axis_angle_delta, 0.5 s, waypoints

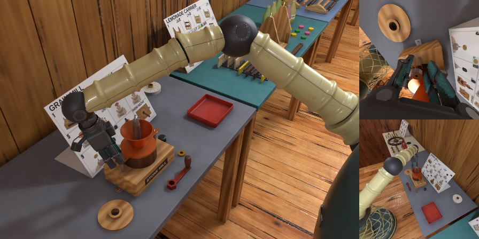R 837 -8 147, -24 -19 -95, 65 -76 -1, 35. Base. Camera 397 615 903, 25 -73 -63, -94 -33 0

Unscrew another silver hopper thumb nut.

position: 0.5 -1.2 -0.1; rotation: 0.00 0.00 -1.00 33.0
base: 0.0 0.0 0.0
